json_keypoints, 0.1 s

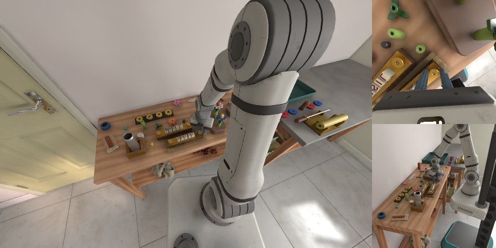R 400 36 45, 1 0 -100, -38 -92 -1, 30. Base. Camera -2 145 647, 61 -4 -79, -7 -100 0
{"arm": {"points": [398.8, 35.9, 165.2, 409.0, 59.4, 45.3, 390.1, 13.6, 45.0]}, "base": [0.0, 0.0, 0.000]}

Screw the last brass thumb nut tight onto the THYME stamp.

{"arm": {"points": [399.1, 35.9, 165.2, 404.1, 52.7, 45.2, 395.5, 19.3, 45.1]}}
